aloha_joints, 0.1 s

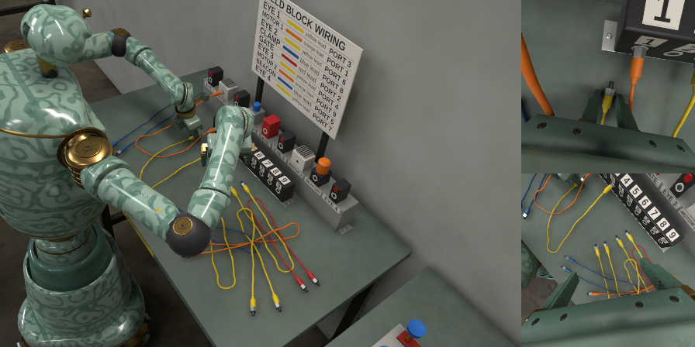R joints 104 80 -74 121 142 -107 15, 411 -316 1072, 16 30 -94, 89 -46 0, 110. L joints 93 14 -100 93 95 -91 105, 514 15 864, 25 -1 -97, -9 -100 -1, 27. Torso joints 287. Base. Camera -125 -1019 1937, 49 51 -71, 79 -60 12
[1.623, 0.247, -1.746, 1.626, 1.664, -1.581, 1.836, 0.24, 1.815, 1.405, -1.296, 2.120, 2.480, -1.859, 0.256, 1.00, 0.287, 0.000, 0.000, 0.000]

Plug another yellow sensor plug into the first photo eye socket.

[1.616, 0.246, -1.748, 1.620, 1.656, -1.577, 1.832, 0.00, 1.815, 1.403, -1.296, 2.118, 2.480, -1.860, 0.256, 1.00, 0.286, 0.000, 0.000, 0.000]
